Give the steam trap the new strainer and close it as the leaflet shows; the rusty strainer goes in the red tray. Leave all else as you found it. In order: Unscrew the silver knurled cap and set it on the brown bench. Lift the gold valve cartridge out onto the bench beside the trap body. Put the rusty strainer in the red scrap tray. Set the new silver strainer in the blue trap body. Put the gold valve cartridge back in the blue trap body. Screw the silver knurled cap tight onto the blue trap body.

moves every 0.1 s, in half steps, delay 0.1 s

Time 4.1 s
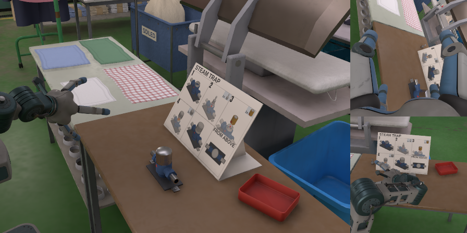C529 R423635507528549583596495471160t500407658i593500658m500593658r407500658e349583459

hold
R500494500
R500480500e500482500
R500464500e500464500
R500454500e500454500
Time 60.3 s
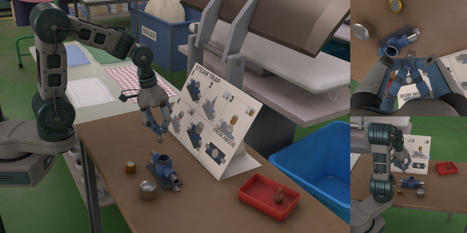C529 R488658513523597491570490571009t500488658i514500657m500515657r485500657e413564497

R511512433
R506522461
R504526482
R502516493
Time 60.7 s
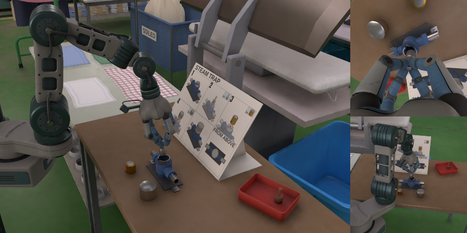C529 R490661501522597491570491571008t500488657i514500657m500515657r485500657e414564492

hold
R498500501
hold
R501500502499500498500
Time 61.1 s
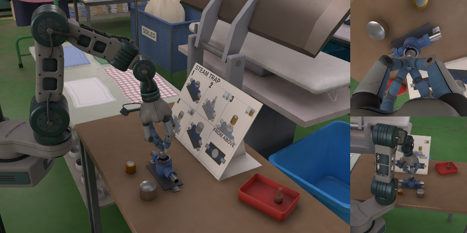C529 R490663500522597491570491571008t500488657i514500657m500515657r485500657e415564492

R499502502495500491500
R497504503491500484500
R499506502492500486500
R500508500
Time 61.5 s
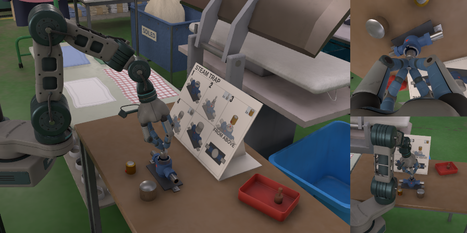C529 R490663501530595487569488571008t500488657i514500657m500515657r485500657e413564492

R500510500
R500510500
R500512500
R500514500i494501497m499492496r508501496
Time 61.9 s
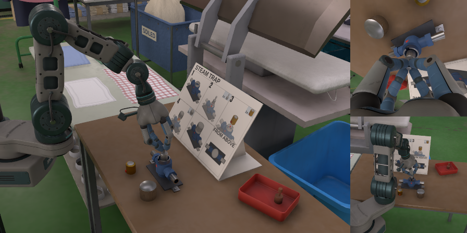C529 R490666501531594486569488571008t500488657i514500657m500515657r485500657e413564493

R500514500i494501497m499492496r508501496
R500514500t500504498i494501497m499492496r508501496
R500518500i494501497m499492496r507501496
R499522498i494501498m499492496r507501497
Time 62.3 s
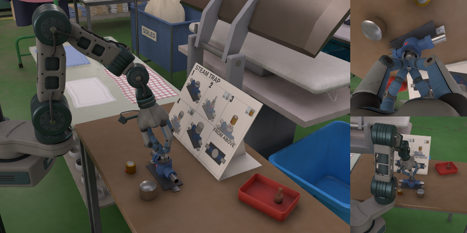C529 R491669501531594486569488571008t500488657i514500657m500515657r485500657e415564494

R499518498i494501498m499492496r507501497
R500512500i494501497m499492496r508501496
R500508500i494501497m499491496r508501496
R500506500i494501497m499491496r508501496
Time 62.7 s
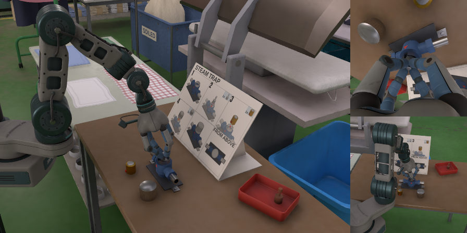C529 R490672501531594486569488571008t500488657i514500658m500515657r485500657e418564495

R500504500i494501497m499492496r508501496
Ri494501497m499492496r508501496
Ri494501497m499492496r508501496
Ri494501497m499492496r508501496
Rt500503498i496501498m499494497r506501497
Rt500501499i499500499m500498499r502500499
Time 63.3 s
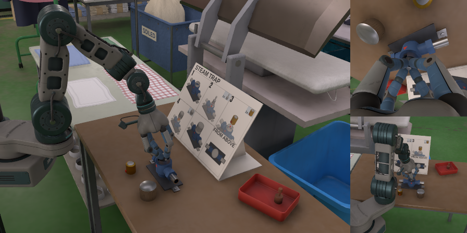C529 R490673501531594486569488571009t500487657i514500658m500516657r485500657e418565495

Rt500499500i501500500m500501500r499500500
Rt500497500i503500500m500503500r497500500
Rt500495500i505500500m500505500r495500500
Rt500493500i506500500m500506500r494500500
Rt500495500i506500500m500502500r498500500
Ri506500500
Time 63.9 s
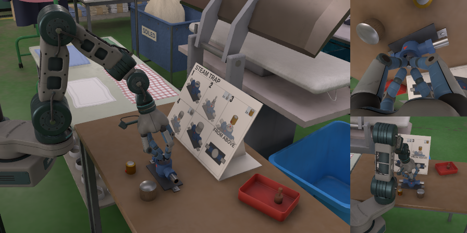C529 R490673501531594486569488571019t500482657i517500657m500520657r480500657e418564495

R498498501t500494500i512500501m500505500r495500500
R494480502t500485500i523500500m500515500r485500500
R488462501501498502500i525500501
R472456504500492506500i514500500
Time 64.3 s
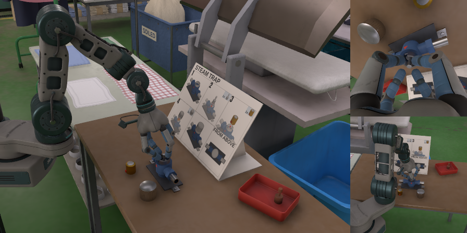C529 R490671501531594486569488571033t500474657i527500657m500526657r475500657e417564494

R454462504501484512500i501500501
R428476509501474520500i495500500
R410490512502464529500
R414506511504464528500i497500500
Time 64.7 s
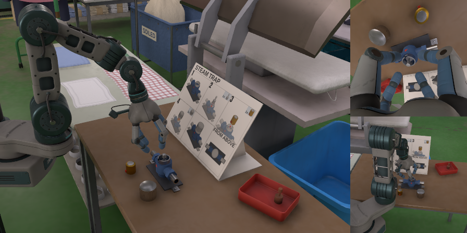C529 R480664502524596490561493579052t500465657i538500657m500536657r465500657e406563489

R427522507505466526500
R448542506504470524500
R468558505505472519500e545500496
R486562502506478515500e557502497
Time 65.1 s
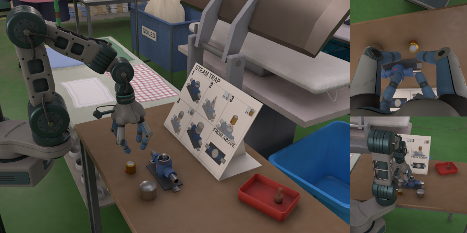C529 R464668504508600497540500592052t500465657i536500657m500536657r465500657e402563486

R493554498505486511500e555506504
R498532501504492505500
hold
R499500498500500500500
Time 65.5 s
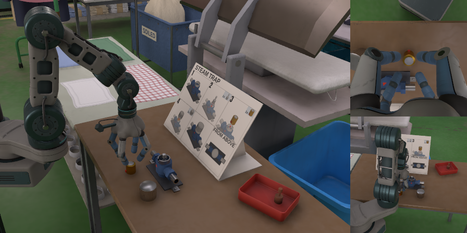C529 R462679505500600500529500596052t500465657i536500657m500536657r465500657e413564486

hold
R502504499
R501522502
R501542502e535510505
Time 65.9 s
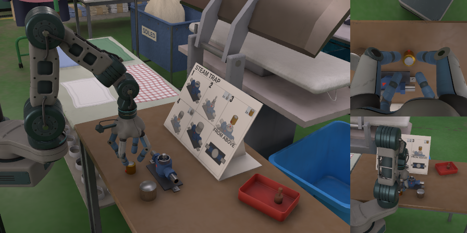C529 R462679505500600500529500596052t500465657i536500657m500536657r465500657e413564486

R501544502e536512503
R500532500
R500516500
hold
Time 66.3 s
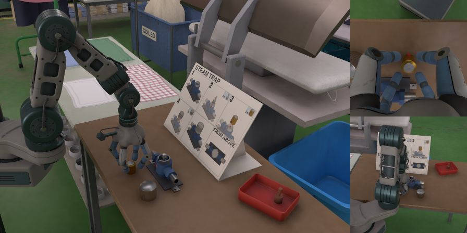C529 R462687505500600500529500596052t500465657i536500657m500536657r465500657e420566488

hold
Rt500504500i496500500m500495500r504500500
hold
Rt500504500i496500500r504500500
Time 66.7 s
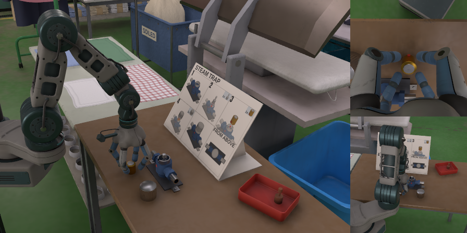C529 R462688505500600500529500596050t500466657i535500657m500535657r465500657e421566488

Rt500504500i496500500m500495500r504500500
Rt500504500i496500500m500495500r504500500
Rt500504500i496500500m500495500r504500500
Rt500504500i496500500m500495500r504500500
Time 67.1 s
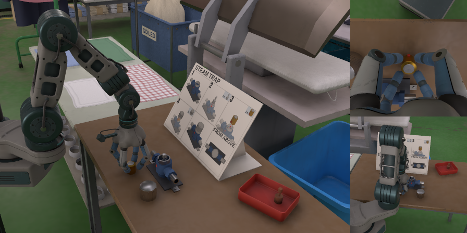C529 R462688505500600500529500596039t500471657i530500657m500529657r470500657e421566488

Rt500504500i496500500m500495500r504500500
Rt500504500i496500500m500498500r504500500
Rt500499500i496500500m500501500r504500500
Rt500501500i499500500m500498499r501500500
Rt500504498i495500498m500492497r505500498
Rt500507497i491500496m500488495r509500496
Rm500489496
Ri491500496
hold
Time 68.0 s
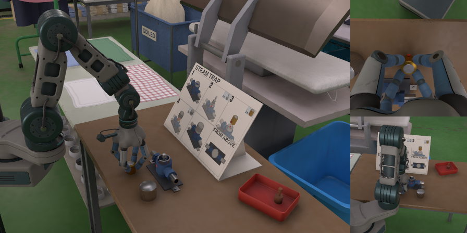C529 R462688505500600500529500596030t500475657i525500657m500524657r476500657e421566488

hold
R500480500t500510496i485500493m500483493r514500493
R500454500t500516493i476500488m500475487r523500488
R502424499t500517491i474500486m500473485r525500486
R506406498t500517492
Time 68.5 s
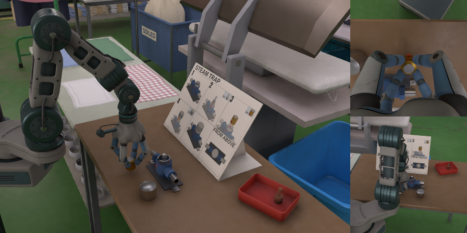C529 R462682505500600500529500596029t500476657i524500657m500524657r477500657e417565486

R520404497m500473485
R536416494r524500487
R558440492
R574466490
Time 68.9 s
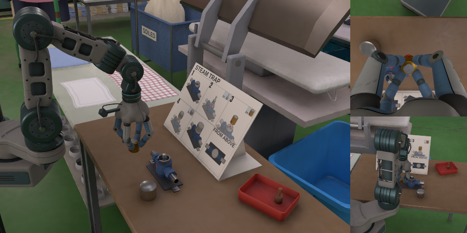C529 R468663504500600500529500596028t500477656i524500657m500524657r477500656e407563482

R590484488
R594496487
R577512487
R554526492
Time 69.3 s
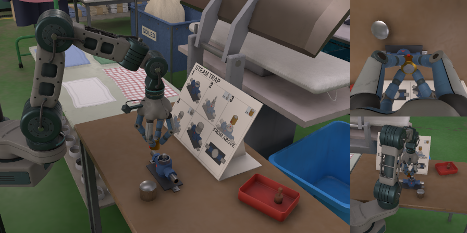C529 R486660501499600500529500596028t500477656i524500657m500524657r477500656e420566486

R530536496
R512536499
R502524499
hold
